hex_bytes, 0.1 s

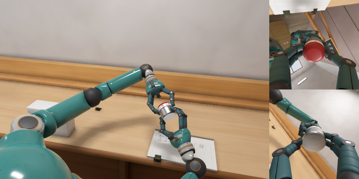R 152 467 745, -32 -40 86, 63 -77 -12, 53, tips 0 -37 145, 12 34 146, -12 34 146. L 140 453 783, 32 39 -86, 86 -50 10, 53, tips 0 36 145, 12 -33 146, -12 -36 147. Camera 671, 1 43 90, 100 -2 0

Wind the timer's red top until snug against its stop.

8008008007FD7FC82DB178008008008008008008008008008018078017F8807A85B24800800800800800800800800800
